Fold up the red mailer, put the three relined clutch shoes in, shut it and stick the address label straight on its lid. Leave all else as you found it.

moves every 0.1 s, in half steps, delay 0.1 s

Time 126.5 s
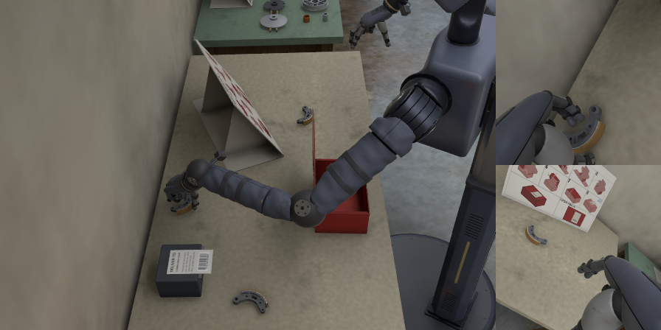C543 R586761670500600500400500508096t515488623i524606624m506606625r490540567l479539559e689702668 L432806537501600500577500436046t515484624i524423625m506422625r490460566l479461559e518756481

L500506500
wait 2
Lt500495500i500505500m500504500
hold
Lt500495500i500505500m500504500
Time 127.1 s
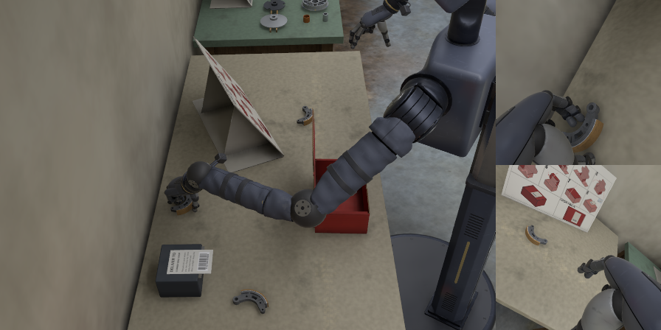C543 R586761670500600500400500508096t515488623i524606624m506606625r490540567l479539559e689702668 L432807537501600500577500436044t515483624i524424625m506423625r490460566l479461559e519757482

Lt500496500i500505500m500504500
Lt500496500i500505500m500504500
Lt500496500i500505500m500504500
Lt500496500i500499500m500504500
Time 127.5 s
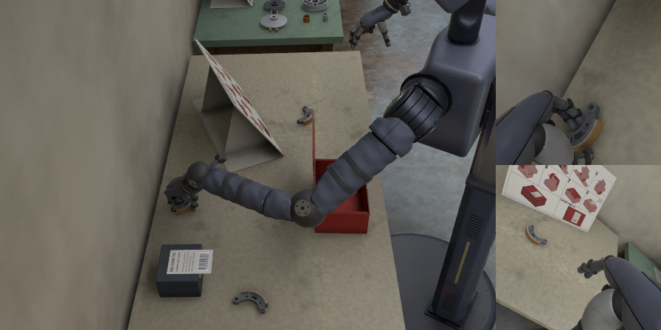C543 R586761670500600500400500508096t515488623i524606624m506606625r490540567l479539559e689702668 L432807537501600500577500436032t515477624i524430625m506429625r490460566l479461559e519757482

Lt500499500i500498500m500504500
Lt500501500m500504500
Lm500504500
Lm500505500
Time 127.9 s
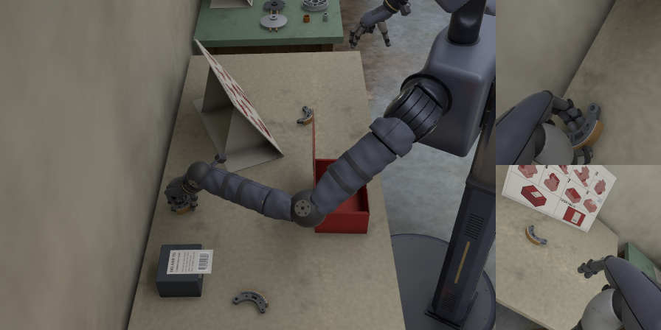C543 R586761670500600500400500508096t515488623i524606624m506606625r490540567l479539559e689702668 L432807537501600500577500436028t515475625i524430626m506433625r490460566l479461559e519757482

Lt500497500i500502500m500501500
Lt501488498i499506499m500503499r500500498l500500499
Lt501485496i499507498m500504497r500500497l500500497
Lt501486496m500506497r500500497l501500497
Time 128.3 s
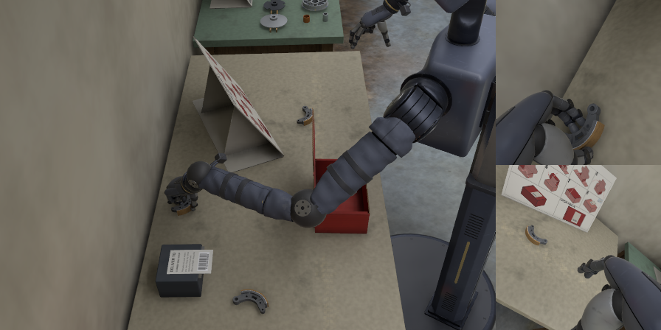C543 R586761670500600500400500508096t515488623i524606624m506606625r490540567l479539559e689702668 L432807537501600500577500436026t515475625i523432625m506436625r490460566l479461559e519757482

Lt501485495i500507498m499508496r500500497
Lt501482495i499508498m499510496r500500497l501499497
Lr500500497
Lr500500497l500500498
